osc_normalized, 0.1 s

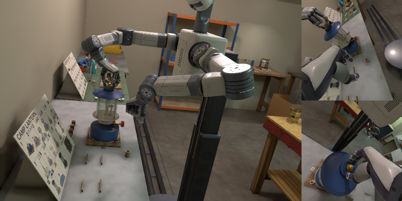R 475 3 1132, 0 1 -100, -100 3 0, 30, tips 15 24 124, 24 69 125, 6 69 125, -10 40 66, -21 39 60. L 344 278 1062, 0 0 -100, -27 96 0, 27, tips 15 -18 125, 15 -76 125, 6 -43 74, -10 -40 66, -21 -39 60. Base. Camera 506 1325 1538, -18 -93 -33, -98 14 15

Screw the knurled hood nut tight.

[0.000, 0.000, 0.000, 0.000, 0.000, 0.000, 0.41, 0.000, 0.009, 0.000, 0.000, -0.013, 0.000, 0.000, -0.017, 0.001, 0.000, 0.000, 0.000, 0.000, 0.000, 0.000, 0.000, 0.000, 0.000, 0.000, 0.000, 0.000, 0.44, 0.000, 0.000, 0.000, 0.000, 0.000, 0.000, 0.000, 0.000, 0.000, 0.000, 0.000, 0.000, 0.000, 0.000, 0.000, 0.000, 0.000, 0.000]
